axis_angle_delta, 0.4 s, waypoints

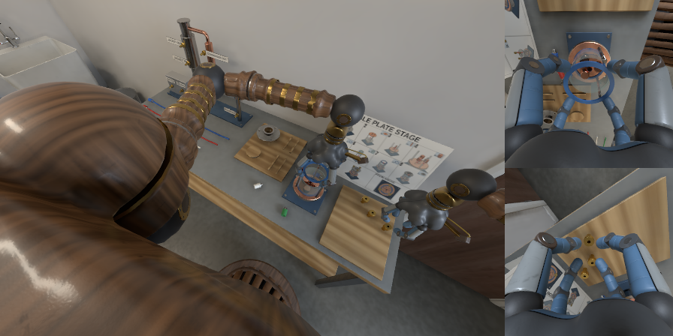R 608 -250 925, 0 0 -100, -33 94 0, 46, tips 0 -33 179, 33 0 179, 0 33 179, -32 0 179. L 562 89 1017, 0 0 -100, -65 -76 0, 97, tips 0 58 178, 58 0 179, 0 -58 178, -58 0 178. Camera 95 43 1612, 45 35 -82, 61 -79 0

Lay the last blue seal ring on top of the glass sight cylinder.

right position: 0.0 0.0 0.0; gripper: 4.6; index: 0.0 0.0 0.0; middle: 0.0 0.0 0.0; ring: 0.0 0.0 0.0
left position: 0.0 0.0 -2.0; gripper: 8.2; thumb: 0.0 -0.5 -0.1; index: -0.8 0.0 -0.1; middle: 0.0 0.8 -0.1; ring: 0.8 0.0 -0.2
